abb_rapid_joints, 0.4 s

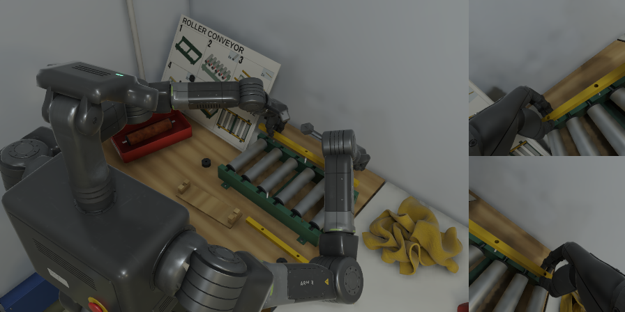R joints 49 30 -29 91 25 -88 33, 599 -259 100, -1 0 -100, 99 -16 -1, 8, tips 15 34 124, 23 57 125, 6 57 126, -10 42 56, -22 42 51. L joints 82 8 -82 64 50 -66 51, 639 -23 100, -1 0 -100, -99 17 1, 8, tips 15 -35 124, 23 -58 126, 6 -59 125, -10 -42 56, -22 -41 51. Torso joints 276. Base. Camera -247 -435 1026, 58 36 -73, 54 -84 1
T_ROB_R: MoveAbsJ [49.3,29.5,-29.3,90.7,25.4,-88.1,33.5], vmax, fine, tool0;
T_ROB_R: g_MoveTo 8.2;
T_ROB_R: Set_thumb [14.8,33.8,123.7];
T_ROB_R: Set_index [22.9,57.1,125.3];
T_ROB_R: Set_middle [6.2,57.0,125.5];
T_ROB_R: Set_ring [-9.7,42.2,56.3];
T_ROB_R: Set_little [-21.9,41.6,51.5];
T_ROB_L: MoveAbsJ [82.5,7.8,-82.3,63.7,50.1,-66.0,51.4], vmax, fine, tool0;
T_ROB_L: g_MoveTo 8.3;
T_ROB_L: Set_thumb [14.7,-35.1,124.0];
T_ROB_L: Set_index [23.1,-58.3,125.6];
T_ROB_L: Set_middle [6.0,-58.6,125.0];
T_ROB_L: Set_ring [-10.4,-41.8,56.0];
T_ROB_L: Set_little [-21.8,-41.5,50.8];
Set_torso [276.5];
Set_base [0.0,0.0,0.0];

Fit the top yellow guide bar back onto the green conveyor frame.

T_ROB_R: MoveAbsJ [48.8,29.4,-29.3,90.0,24.9,-86.6,33.5], vmax, fine, tool0;
T_ROB_R: g_MoveTo 0.0;
T_ROB_R: Set_thumb [18.1,57.8,114.8];
T_ROB_R: Set_index [20.9,44.2,120.2];
T_ROB_R: Set_middle [5.3,44.2,119.3];
T_ROB_R: Set_ring [-9.8,42.0,56.4];
T_ROB_R: Set_little [-21.2,40.7,52.3];
T_ROB_L: MoveAbsJ [81.9,7.2,-82.5,62.4,49.4,-64.9,51.3], vmax, fine, tool0;
T_ROB_L: g_MoveTo 0.0;
T_ROB_L: Set_thumb [18.2,-59.9,114.1];
T_ROB_L: Set_index [20.9,-44.7,120.5];
T_ROB_L: Set_middle [5.4,-47.2,119.7];
T_ROB_L: Set_ring [-10.6,-42.1,55.8];
T_ROB_L: Set_little [-21.4,-41.5,50.7];
